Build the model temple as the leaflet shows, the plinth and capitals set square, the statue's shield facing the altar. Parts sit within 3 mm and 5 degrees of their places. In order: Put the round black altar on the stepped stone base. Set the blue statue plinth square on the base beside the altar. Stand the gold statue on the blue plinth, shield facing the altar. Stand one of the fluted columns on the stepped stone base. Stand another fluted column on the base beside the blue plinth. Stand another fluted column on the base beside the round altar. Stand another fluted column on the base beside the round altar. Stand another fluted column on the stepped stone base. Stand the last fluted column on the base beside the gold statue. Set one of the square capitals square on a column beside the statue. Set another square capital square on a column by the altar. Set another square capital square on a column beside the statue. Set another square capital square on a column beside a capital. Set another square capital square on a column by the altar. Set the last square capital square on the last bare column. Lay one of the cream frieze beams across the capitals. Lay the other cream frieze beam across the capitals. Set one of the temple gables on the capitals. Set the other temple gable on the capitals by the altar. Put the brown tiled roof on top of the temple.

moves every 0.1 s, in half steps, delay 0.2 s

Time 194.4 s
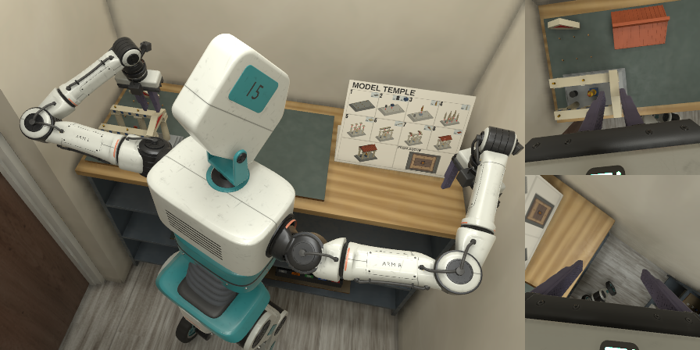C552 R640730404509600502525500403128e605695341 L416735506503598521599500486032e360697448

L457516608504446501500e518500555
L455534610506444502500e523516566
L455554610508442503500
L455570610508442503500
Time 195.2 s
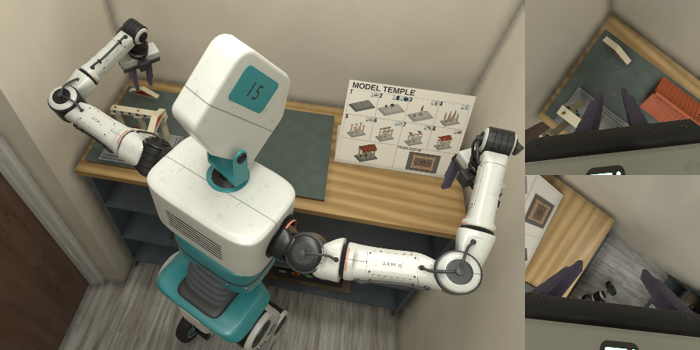C552 R640730404509600502525500403128e605695341 L399750550484597521580500560040e370703475

L462576597506448506500
L469562583506456506500
L475546565504466508500
L483526544504480505500
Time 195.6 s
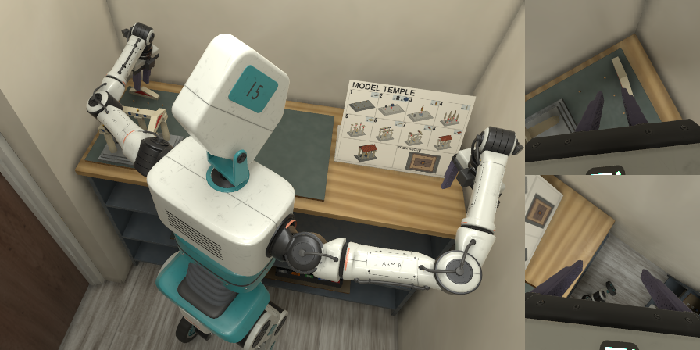C552 R640730404509600502525500403128e605695341 L389768572475596514549500587040e388723492

L492508523504492505500
L495500511
L498498506503500502500
hold
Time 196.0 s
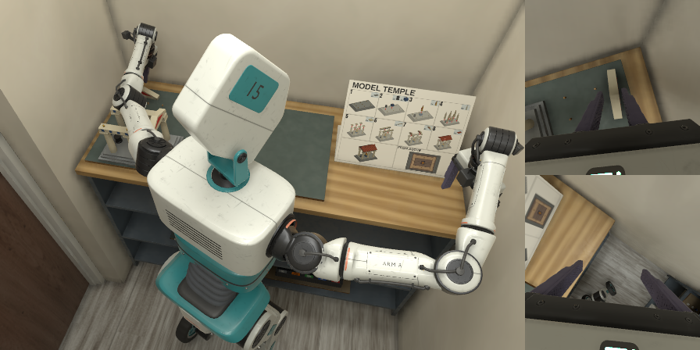C552 R640730404509600502525500403128e605695341 L386775581470595510533501594040e402724501

hold
L502500501500500500500
hold
Le494490498
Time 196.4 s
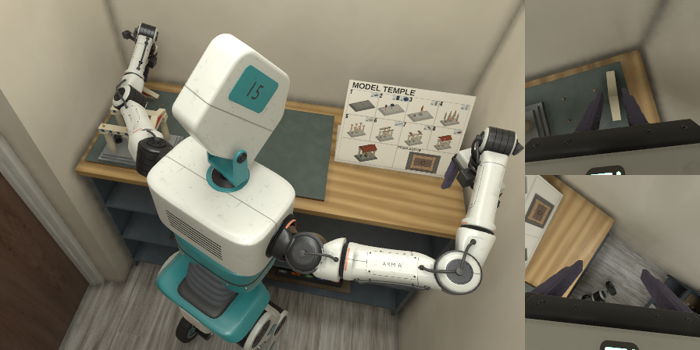C552 R640730404509600502525500403128e605695341 L385775582469594511533500595040e402724501

Le488480497
L498498499
Le491482499
hold
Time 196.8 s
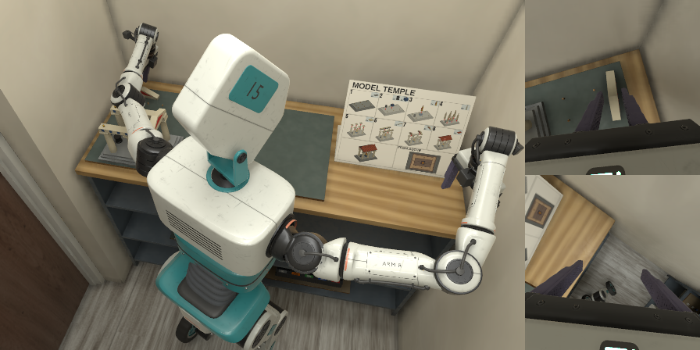C552 R640730404509600502525500403128e605695341 L386775582469594511533500595040e401722501

Le493482500
Le491476499
hold
Le494480498
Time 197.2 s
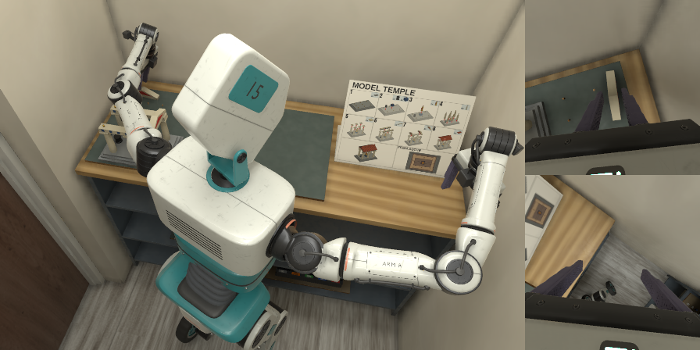C552 R640730404509600502525500403128e605695341 L386775582469594511533500595040e399719500

hold
Le498482503
hold
Le497488501
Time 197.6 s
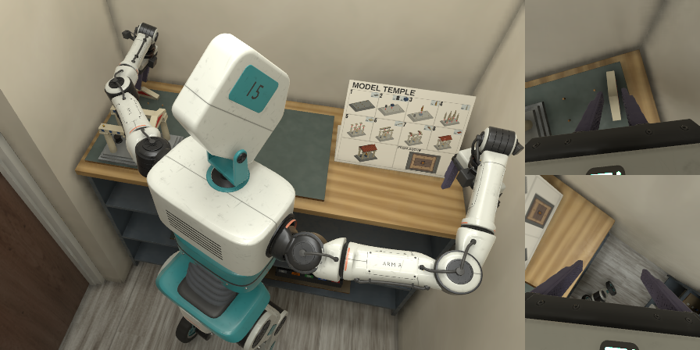C552 R640730404509600502525500403128e605695341 L386775582469594511533500595040e398715500

hold
hold
hold
L502508501
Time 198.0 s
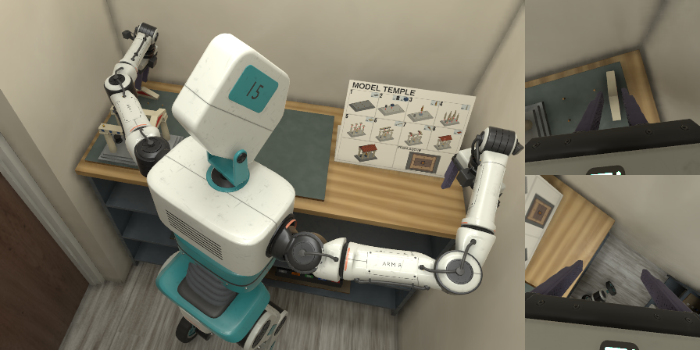C552 R640730404509600502525500403128e605694341 L386775582469594511533500595040e398712500

L503520499
L503536499
L500548500
L500542500
